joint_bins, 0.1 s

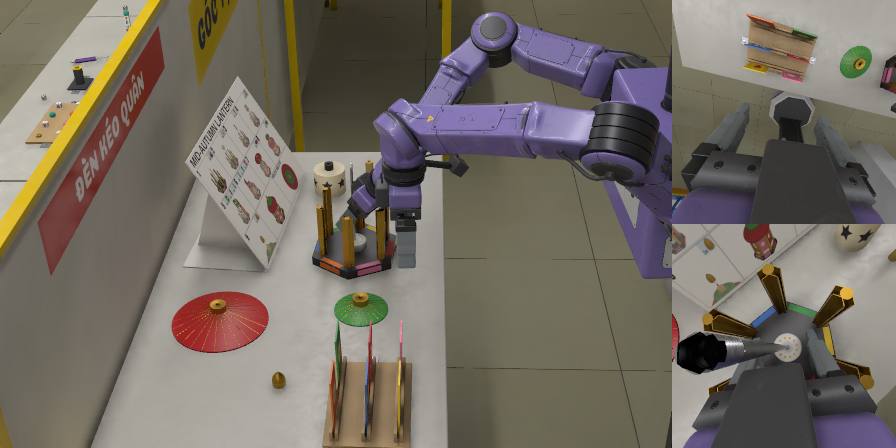R joints 106 33 47 92 -97 -73 130, 623 -271 92, 46 -37 -81, -62 -78 1, 61. L joints 144 25 38 90 -14 -90 62, 528 181 327, 0 0 -100, 0 -100 0, 94. Torso joints 815. Base. Camera 573 1544 1239, 4 -84 -54, -100 -2 -5

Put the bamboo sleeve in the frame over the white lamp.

137 132 132 132 137 120 123 156 128 128 128 128 128 128 128 255 128 128 128 128
